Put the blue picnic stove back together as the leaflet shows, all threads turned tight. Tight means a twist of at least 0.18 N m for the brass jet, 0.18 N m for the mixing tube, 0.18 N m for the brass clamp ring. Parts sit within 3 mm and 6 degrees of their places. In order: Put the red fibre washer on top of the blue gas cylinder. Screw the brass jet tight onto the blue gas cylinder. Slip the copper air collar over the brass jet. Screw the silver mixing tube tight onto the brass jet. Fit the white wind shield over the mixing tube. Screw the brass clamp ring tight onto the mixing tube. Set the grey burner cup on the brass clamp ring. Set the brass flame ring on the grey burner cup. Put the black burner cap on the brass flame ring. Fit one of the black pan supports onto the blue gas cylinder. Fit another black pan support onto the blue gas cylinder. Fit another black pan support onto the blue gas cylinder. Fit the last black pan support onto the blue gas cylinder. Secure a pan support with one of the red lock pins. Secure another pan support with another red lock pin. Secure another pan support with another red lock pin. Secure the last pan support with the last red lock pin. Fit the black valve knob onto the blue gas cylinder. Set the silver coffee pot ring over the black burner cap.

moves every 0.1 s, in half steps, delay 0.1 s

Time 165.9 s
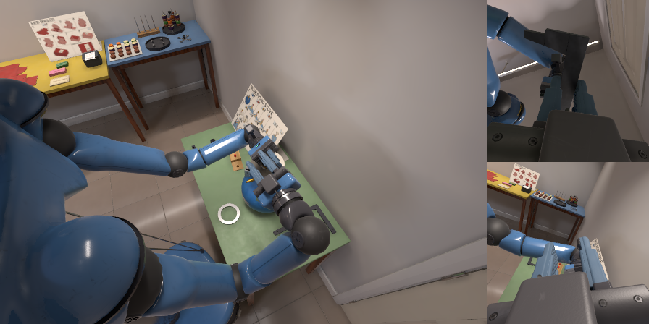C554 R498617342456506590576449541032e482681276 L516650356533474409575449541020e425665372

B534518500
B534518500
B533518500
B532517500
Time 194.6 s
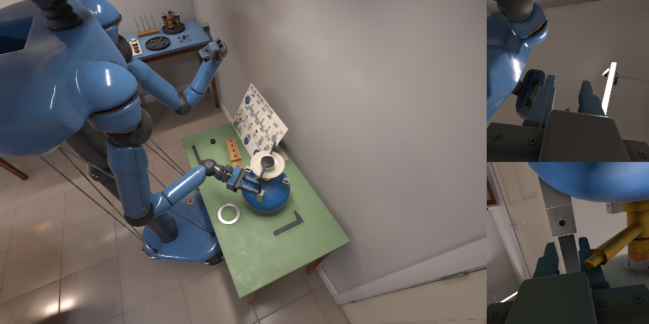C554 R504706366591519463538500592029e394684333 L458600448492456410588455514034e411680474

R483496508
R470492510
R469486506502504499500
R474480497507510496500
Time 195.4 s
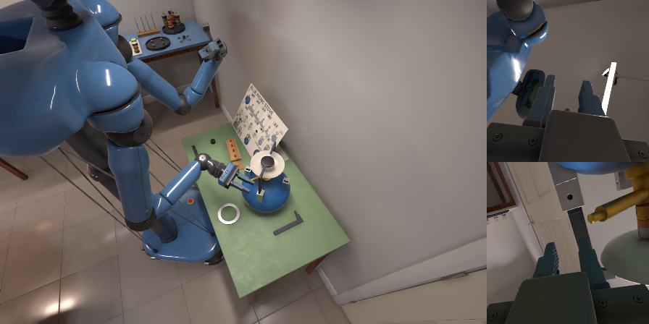C554 R495699364585518451551485585029e397684329 L458600448492456410588455514034e411680474

R491468454540538476500
R494472457539538474500
R496476457539538474500
R497480460539538472500
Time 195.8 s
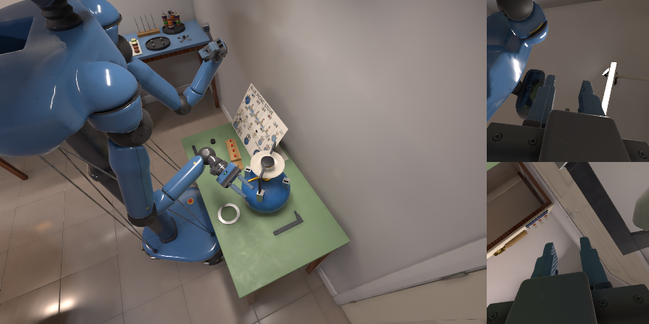C554 R493692353572522434567452557032e397685334 L458600448492456410588455514034e411680474

R499484462538536469500
R498486464536536469500
R499488466535536466500
R501490467535534466500
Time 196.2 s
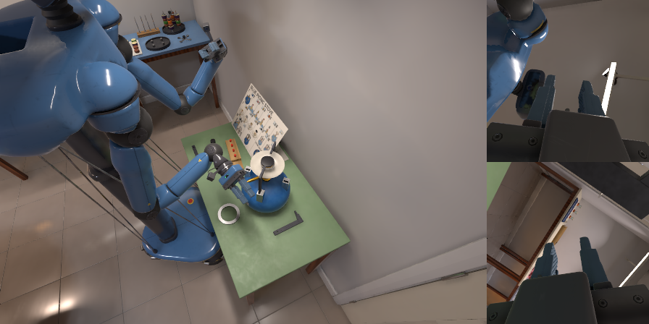C554 R493688344557529423564425519032e398687340 L458600448492456410588455514034e411680474

R504492466535534466500
R505492468533536464500
R506494471531536463500
R507496469530534463500
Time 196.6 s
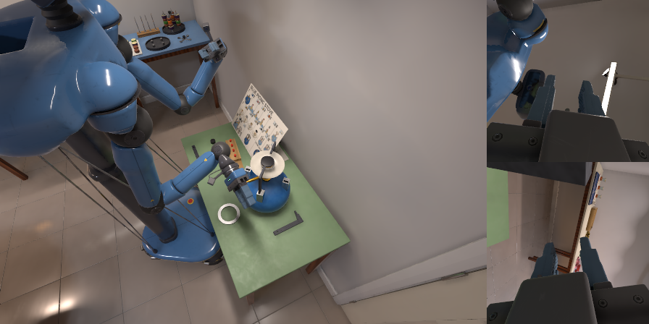C554 R494686337544537418541411482032e402688347 L458600448492456410588455514034e411680474

R509498469530534461500
R511498470528534460500
R513498470528536460500
R513500470528536460500
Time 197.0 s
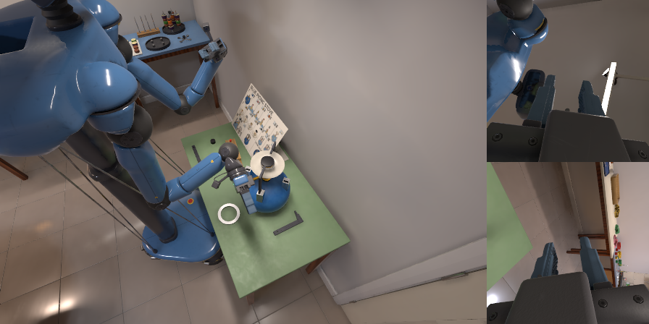C554 R496686330534544417505411454032e407689351 L458600448492456410588455514034e411680474

R515502471526534460500
R517502472525534457500
R519502470525536457500
R521504471524536459500
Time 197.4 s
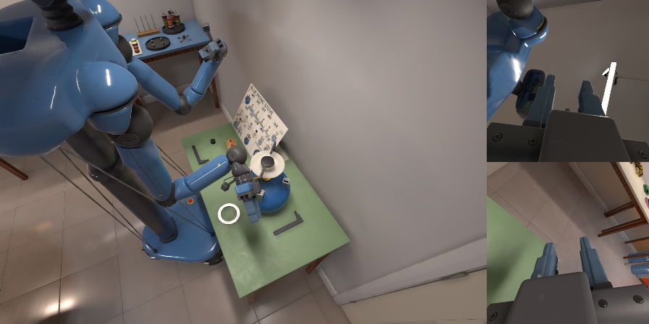C554 R499686323527552419464428441032e413690355 L458600448492456410588455514034e411680474

R523504471522536459500
R523506471522536459500
R525508472524536459500
R525508472524536459500
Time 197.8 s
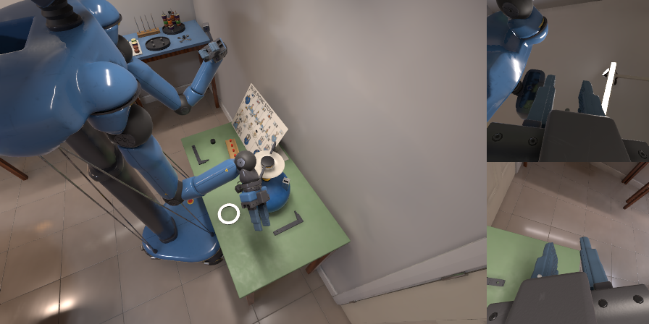C554 R504687317522559423429456446032e421690356 L458600448492456410588455514034e411680474

R527510472524538459500
R531514473524538459500
R533516474524538459500
R532518476526538460500
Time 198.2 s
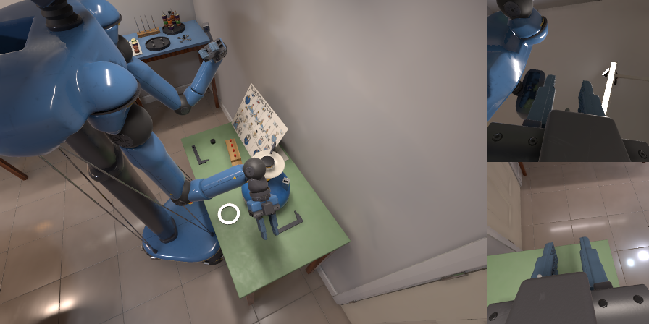C554 R511690311520567429407491465032e429689355 L458600448492456410588455514034e411680474

R533520478526538462500
R534524483527540464500
R537528488529540465500
R540534493530540467500
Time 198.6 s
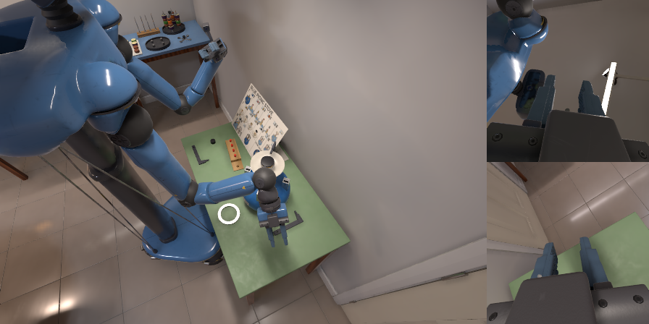C554 R518695306521575437403523496032e436688353 L458600448492456410588455514034e411680474

R540540499532542470500
R540544505533542472500
R539552516536542477500
R538560528537542480500
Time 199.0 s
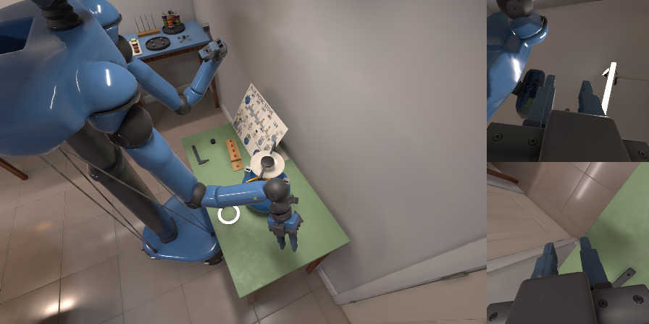C554 R527704305521584450416541534032e443686350 L458600448492456410588455514034e411680474

R535568544537542486500
R531576557540542493500
R522580569538538499500
R511580576534532504500
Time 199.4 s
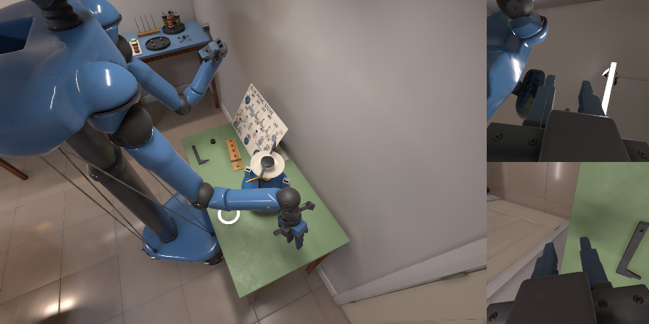C554 R535719314516594470437533570032e450684348 L458600448492456410588455514034e411680474

R500580579531526509500
R492576579526522512500
R485574575521518514500
R480570567516512515500
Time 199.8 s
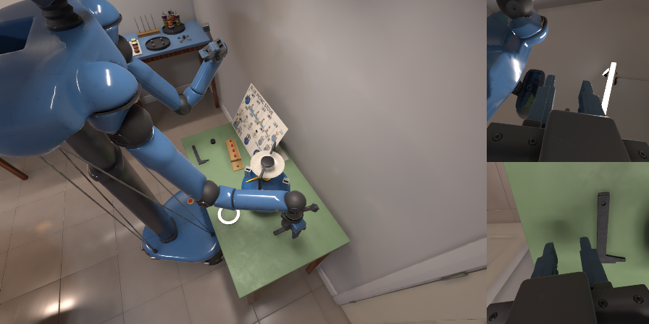C554 R536737332506599490453512588032e454682350 L458600448492456410588455514034e411680474

R482554547510506509500
R488536526505502504500
R495518511
R499504502502500501500
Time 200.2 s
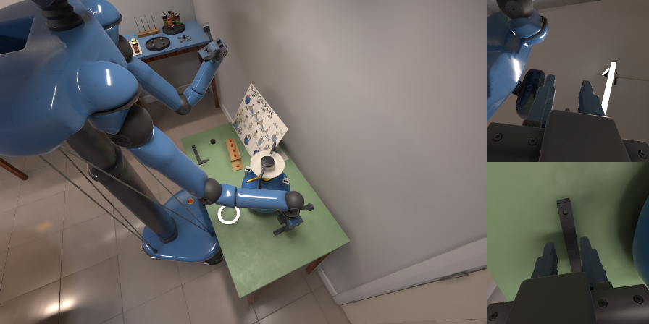C554 R532750343497600498458501591032e455682352 L458600448492456410588455514034e411680474

hold
hold
R498512499
R498524499
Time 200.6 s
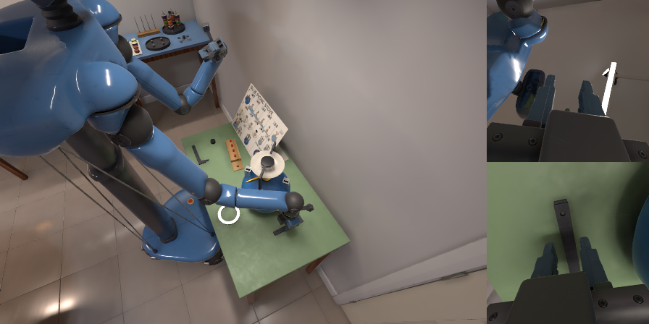C554 R532750343497600499458500591032e455681351 L458600448492456410588455514034e411680474

R499534498
R499538498
R499532498
R500520500
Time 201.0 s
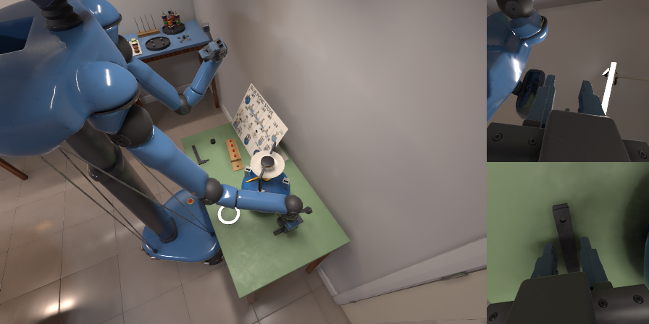C554 R532758343497600499458500591032e456681351 L458600448492456410588455514034e411680474

R500510500
hold
hold
R500498500498500499478
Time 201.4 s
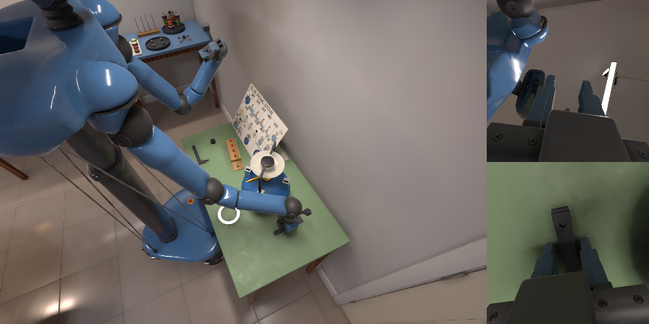C554 R532761342497600499458500591032e457681351 L458600448492456410588455514034e411680474

hold
hold
hold
hold
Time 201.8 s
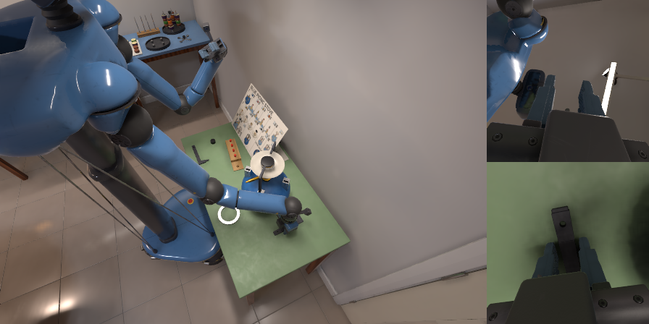C554 R532760342497600498458501591023e457681351 L458600448492456410588455514034e411680474

hold
hold
hold
R500482500502498499500
R501462502507496498500
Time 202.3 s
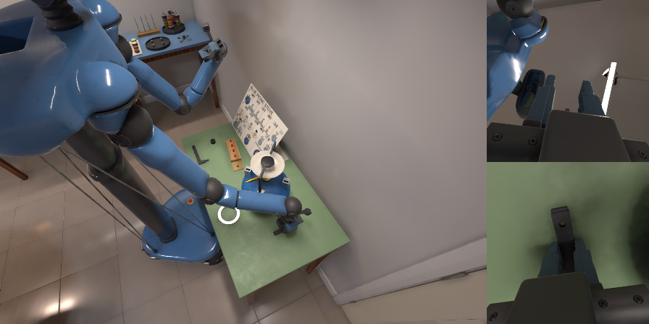C554 R532760343497600498458500591019e457681351 L458600448492456410588455514034e411680474

R504440507522492490500
R504422514537486481500
R506414516543480473500
R507414521547476468500
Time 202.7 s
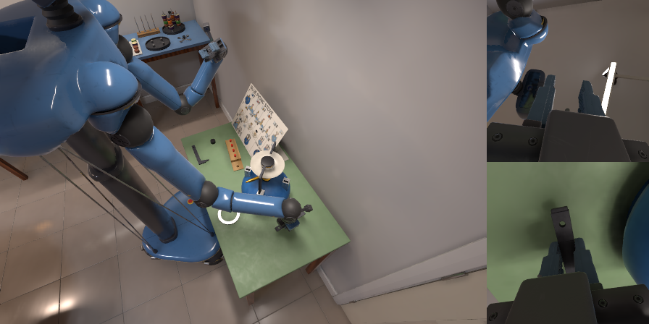C554 R533746345507598518450488586019e452683349 L458600448492456410588455514034e411680474

R508418523547476466500
R509420526545478465500
R506424529546480463500
R506424529545480461500
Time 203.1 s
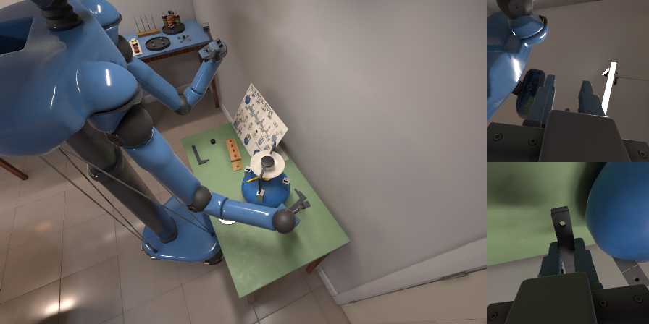C554 R535728350524581553431476568019e446685346 L458600448492456410588455514034e411680474

R506422531543480458500
R504422537541482458500
R503422540541486458500
R501422546542488456500
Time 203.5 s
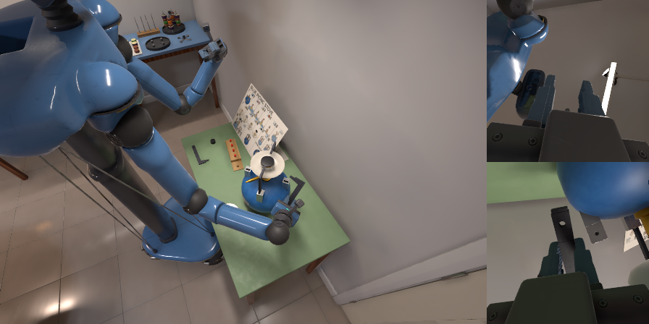C554 R536711358536550579415482550019e442686344 L458600448492456410588455514034e411680474

R500428556542488456500
R497438562539490459500
R495464553530496469500
R495488540520498481500
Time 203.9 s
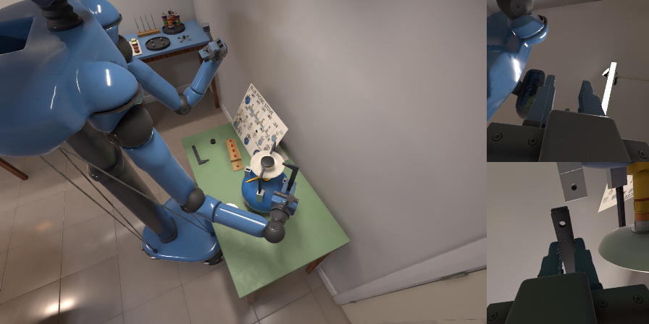C554 R535697370539512591408497539019e439687346 L458600448492456410588455514034e411680474

R493498523509498490500
R498498506503500497500
hold
hold
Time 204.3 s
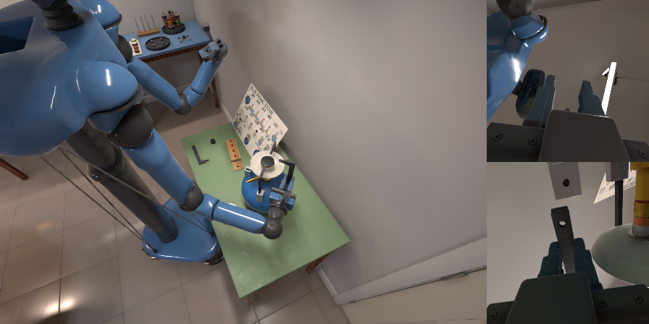C554 R535696374539504592408500539019e437687348 L458600448492456410588455514034e411680474

R495502509
R494504519
R493504523
R494504519
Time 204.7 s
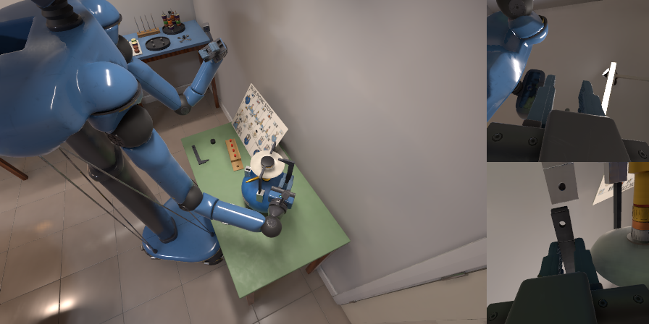C554 R534697376539504592408500539019e436688348 L458600448492456410588455514034e411680474

R495506511
R497510503
R500512500
R501510498
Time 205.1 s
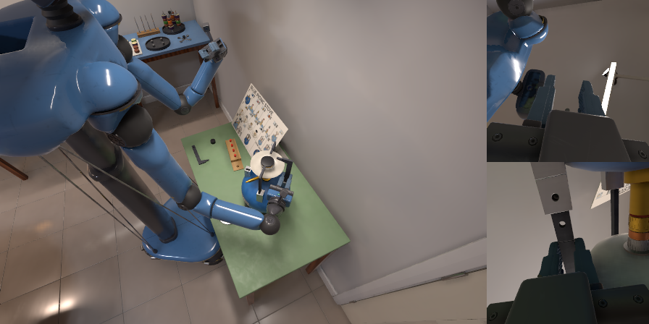C554 R533699379539504592408500539019e435688349 L458600448492456410588455514034e411680474

R500504500
hold
hold
hold
R500512500 L497518497496494505500
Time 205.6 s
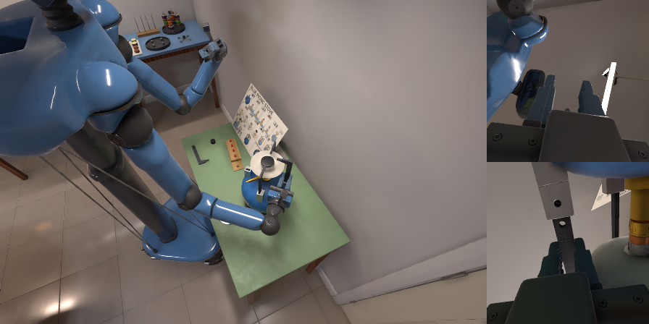C554 R534700379539504592408500539019e435688349 L458600448492456410588455514034e411680474

R500526500 L495538494495488511500
R498528499 L499560489490476520500
R498522499501500498510 L503578482485464529500
R498512499 L507590477486458533500
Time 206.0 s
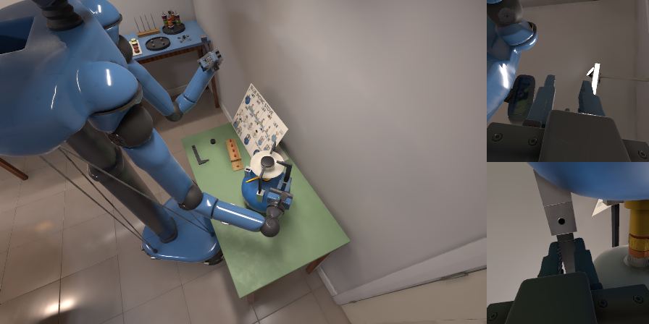C554 R534706379539504592408500539019e436688349 L459611447510451413590467529034e400685468

R498502499500500500500 L507594475491454533500
L507598477497452532500
R500502500 L506604479501452532500
L503606482508452529500
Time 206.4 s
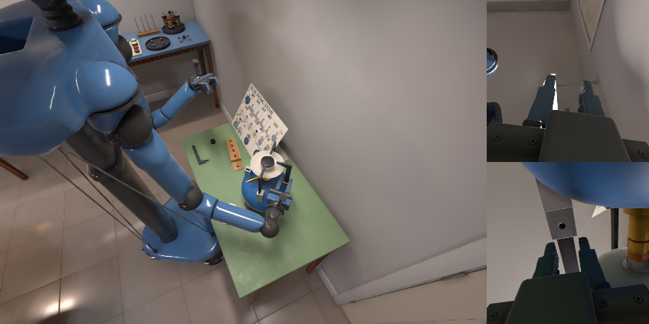C554 R533706379539503592408500539029e436688349 L460632441551454428579491561034e368690451

L499608483515454527500
L494610486522458525500
L489610488531464523500
R496498491 L483610493537470523500
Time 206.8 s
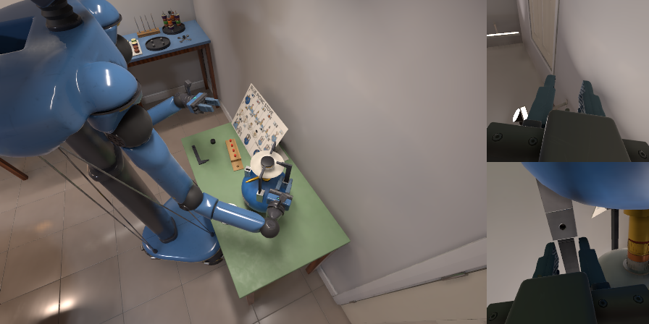C554 R533707378539503592408500539029e437688349 L459656438580475446555495584034e341683440

R492498483 L478612496541476524500
R493500481 L473612500544484527500
R494500484 L468610503546492528500
R496498491 L465606506547498530500
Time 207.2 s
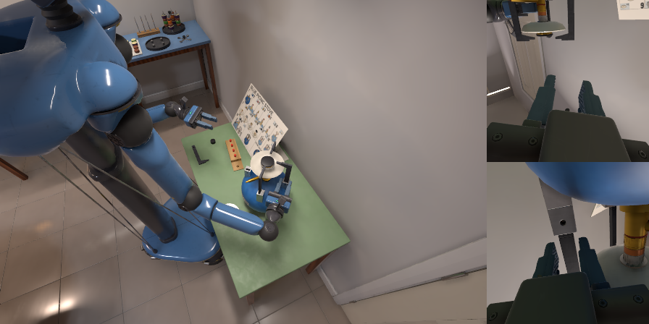C554 R532706375539503592408500539029e436688348 L454681437590508457544476587034e326675439

L461602512548502535500
R500500500 L458596517546506536500
L455592520545510538500
L454588522542510541500
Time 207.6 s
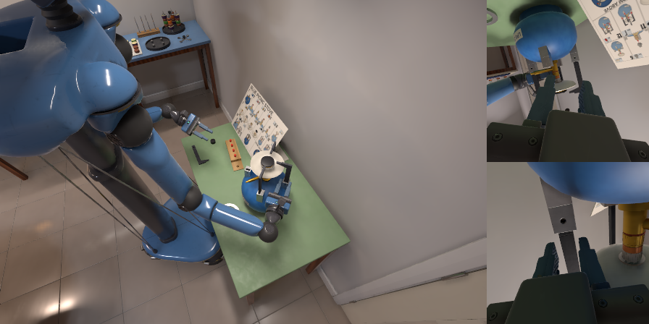C554 R532706374539503592408500539029e436688348 L445704440582545464555459573034e321671438

L453582526542510543500
L451576532539512545500
L449574533537510546500
L448572535536508548500
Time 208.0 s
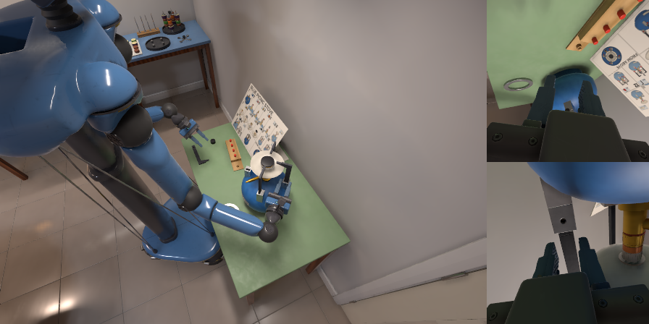C554 R532706374539503592408500539029e436688348 L434722446559577476574461555034e321672442

L447566539536508548500
L447564541535506550500
L447566541534504549500
L449566539532502549500
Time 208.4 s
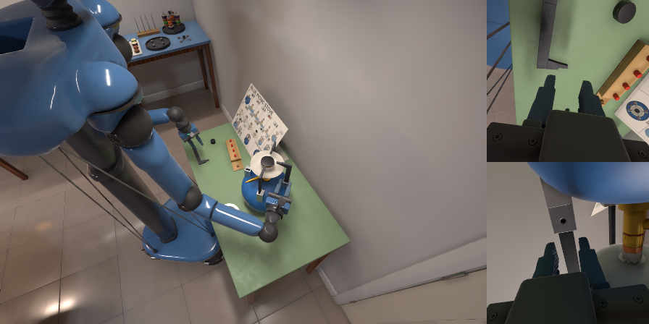C554 R532706374539503592408500539029e436688348 L422737454525597498588478543034e327677451

L454560537528500546500
L469546527521500535500
L483532516514500523500
L492516506507500512500
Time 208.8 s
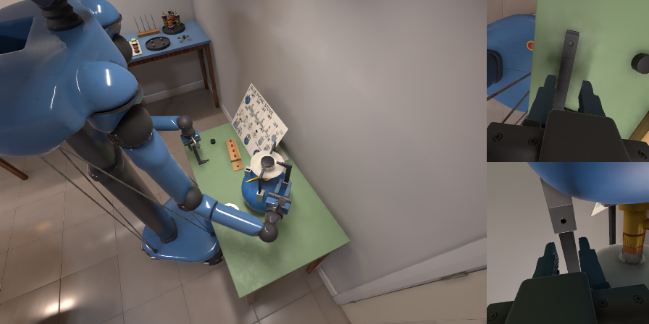C554 R532706374539503592408500539029e436688348 L414749461496599516592498540034e336682456

hold
L500500500
hold
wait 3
L499502502
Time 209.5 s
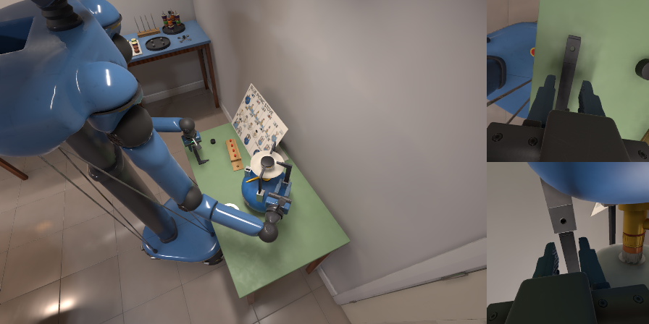C554 R532706374539503592408500539029e436688348 L414750462492598518592500540034e339683457

hold
L498500499
hold
hold
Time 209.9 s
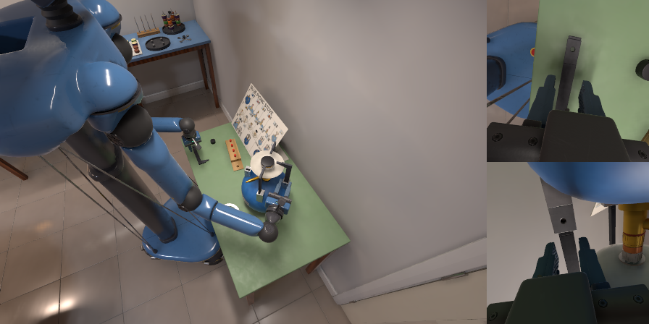C554 R532706374539503592408500539029e436688348 L413750462492598518592500540034e339683456

L499510502
L498524506
L496534507
L496538507
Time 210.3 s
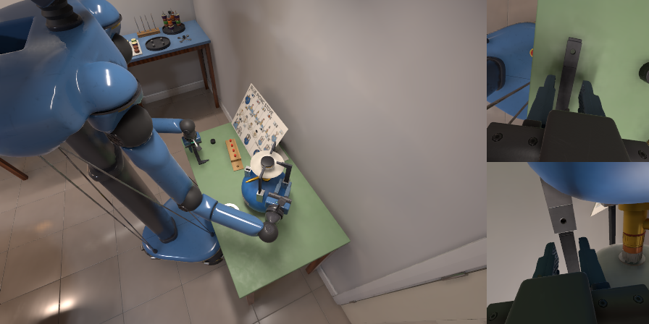C554 R532706374539503592408500539029e436688348 L413754463492598518592500540034e339683456

L498530506
L499520504
hold
L500502500
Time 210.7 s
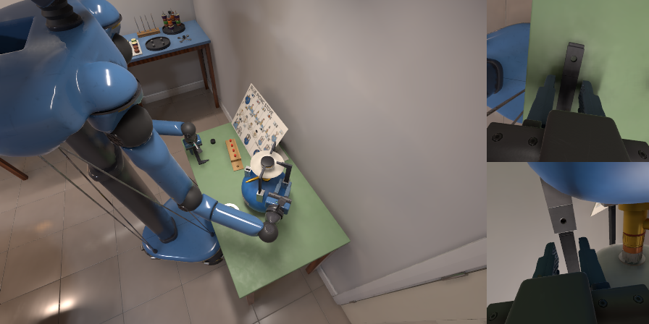C554 R532706374539503592408500539029e436688348 L412760464492598518592500540034e339683455

hold
L500500500500500500477
hold
hold
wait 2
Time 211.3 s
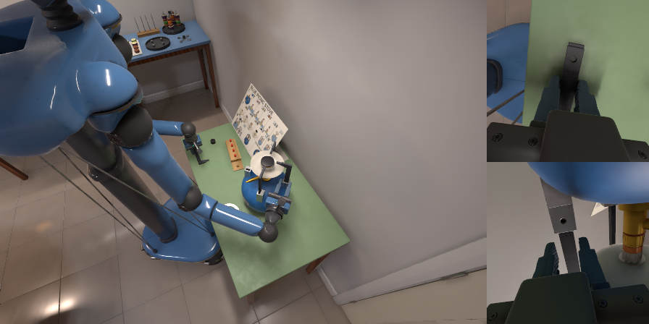C554 R532706374539503592408500539029e436688348 L413760464492598518592500540020e340683455

hold
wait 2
L501484498498502499500
L504468495497502497500
L520460483489504486500
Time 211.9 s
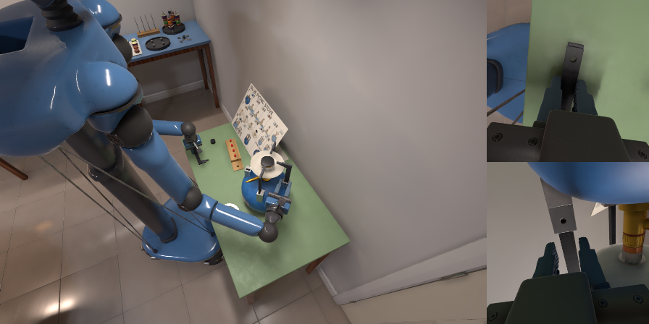C554 R532706374539503592408500539029e436688348 L413759464492598517592500539020e339683455

L537454467480508475500
L555448454470510466500
L569446443463510462500
L577444437459510461500
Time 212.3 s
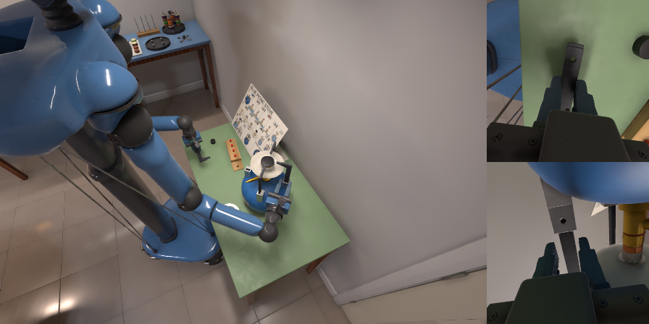C554 R532706374539503592408500539029e436688348 L420749457510599503593490535020e335681453

L580440434458510465500
L577440435456508471500
L577440435455506476500
L575440436457508483500
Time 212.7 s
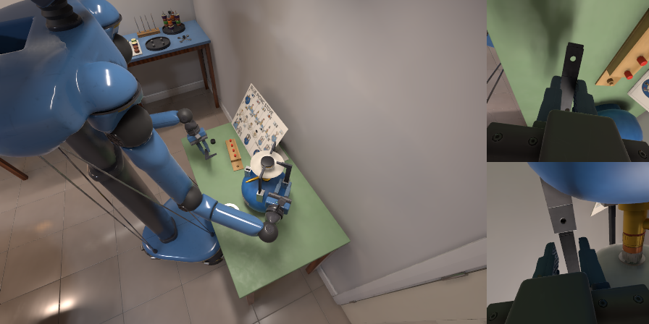C554 R532706374539503592408500539029e436688348 L437736443534590472591476534020e338682450

L570440437457512492500
L568440437454518499500
L568440437455522506500
L566440438457530511500
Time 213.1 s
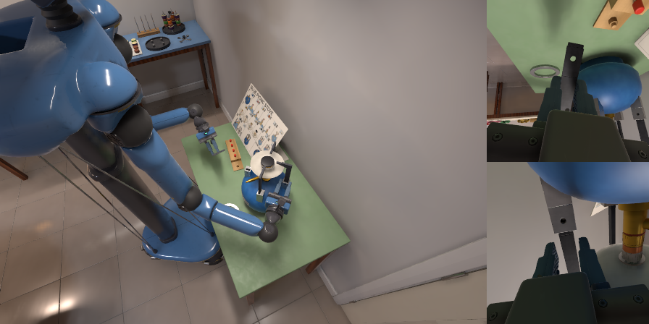C554 R532706374539503592408500539029e436688348 L453723429536573441592481533020e353688451

L561440441459536513500
L557442446459540513500
L552444449461544512500
L551446452464546510500
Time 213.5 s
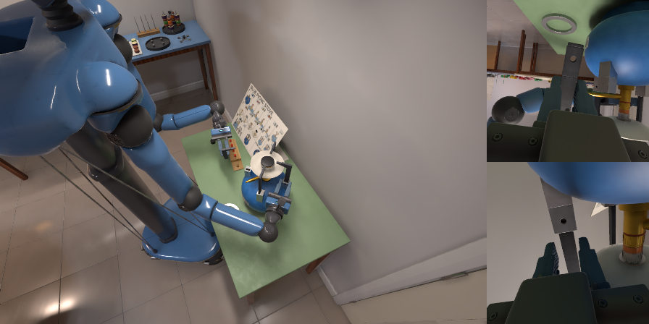C554 R532706374539503592408500539029e436688348 L467711416511552415599497511020e381690455

L550448456468546509500
L547454460471544506500
L542460464474540505500
L533472472480528503500
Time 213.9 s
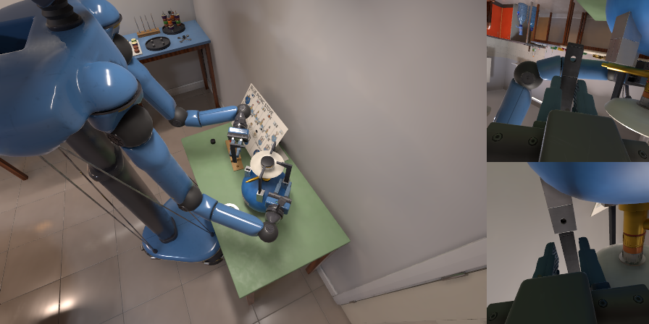C554 R532706374539503592408500539029e436688348 L478700406476529407597502476020e412682456

L525488480489516501500
L511496491
hold
hold
